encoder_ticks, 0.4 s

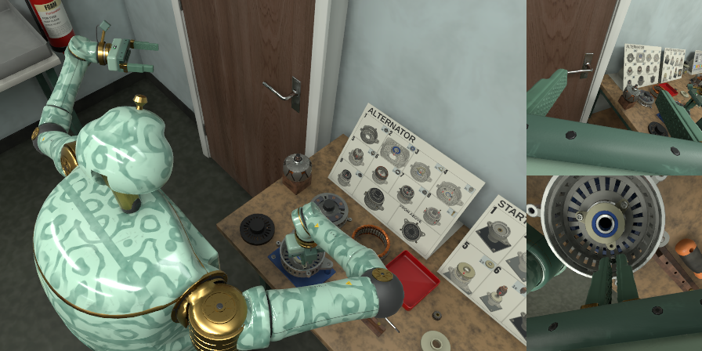R joints 83 32 -112 108 -131 81 -1, 380 -129 111, 1 -1 -100, 86 -51 2, 8. L joints -15 59 51 81 -79 94 -87, 383 567 408, 77 -62 -15, -61 -78 12, 110. Torso joints 462. Base. Camera -71 -521 1283, 38 47 -80, 76 -65 -3
2994,2410,776,3278,560,2966,2042,8,1876,2717,2627,2970,1152,3112,1053,110,462,0,0,2048

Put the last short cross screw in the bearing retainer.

2966,2401,768,3253,546,2938,2033,0,1876,2717,2627,2970,1153,3112,1053,110,462,0,0,2048
